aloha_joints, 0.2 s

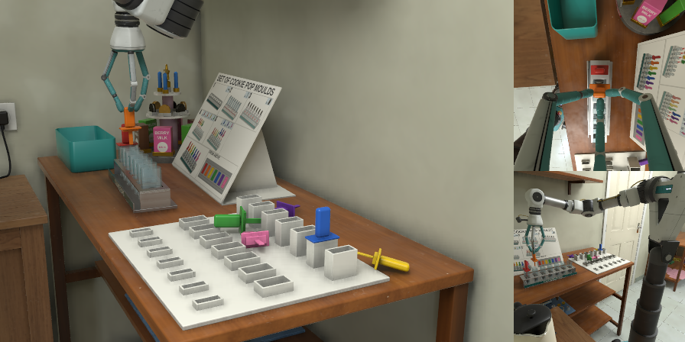R joints 64 38 -54 70 -115 95 -64, 647 -234 198, 6 5 -100, -3 -100 -5, 17, tips 0 -19 200, 16 10 199, -4 5 196. Torso joints 525. Base. Camera -843 -681 419, 97 8 -25, 8 -100 0
[1.121, 0.662, -0.948, 1.226, -2.009, 1.666, -1.121, 0.10, 0.000, -0.019, 0.200, 0.016, 0.010, 0.199, -0.004, 0.005, 0.196, 0.525, 0.000, 0.000, 0.000]

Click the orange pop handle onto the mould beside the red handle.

[1.119, 0.667, -0.947, 1.234, -2.006, 1.668, -1.118, 0.01, 0.000, -0.008, 0.197, 0.003, -0.004, 0.193, -0.003, 0.005, 0.196, 0.525, 0.000, 0.000, 0.000]
